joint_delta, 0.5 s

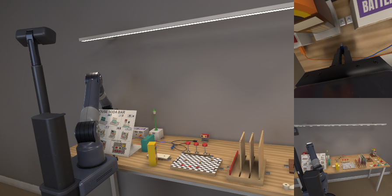R joints -27 52 73 -9 44 33, 580 237 61, 23 -1 -97, -1 -100 1, 11. Torso joints 592. Base. Camera -827 -892 618, 85 49 -18, 48 -87 -10

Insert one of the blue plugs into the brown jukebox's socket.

R486523473497507516489 B500500500
